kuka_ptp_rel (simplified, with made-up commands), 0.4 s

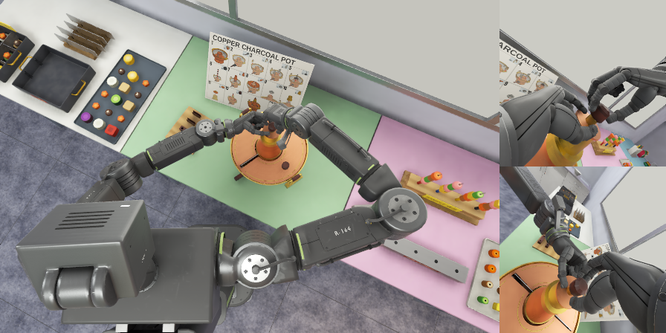R joints 110 78 -120 119 89 -43 -2, 456 -274 365, -1 -1 -100, 75 66 -2, 31, tips 12 17 104, 20 61 105, 5 60 105, -8 34 50, -18 33 45. L joints 44 -1 -71 66 139 -19 -11, 462 -263 333, -43 -90 -4, -90 43 -1, 14, tips 18 -22 104, 16 -60 106, 5 -37 62, -8 -34 55, -17 -33 49. Torso joints 904. Base. Camera 92 -200 1228, 26 0 -96, -1 -100 0

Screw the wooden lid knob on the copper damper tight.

R: PTP_REL {A1 -4.71, A2 -9.32, A3 4.00, A4 -16.15, A5 27.48, A6 -19.04, A7 -52.19}
R: GRIP(31.0)
R: SET_middle({middle_x 1.0, middle_y 0.7, middle_z 0.0})
R: SET_ring({ring_x 0.3, ring_y 0.0, ring_z 1.0})
R: SET_little({little_x 0.0, little_y 0.9, little_z 2.4})
L: PTP_REL {A1 0.23, A2 0.16, A3 -0.24, A4 0.38, A5 -0.01, A6 0.30, A7 0.36}
L: GRIP(15.9)
SET_torso({t1 -1.6})
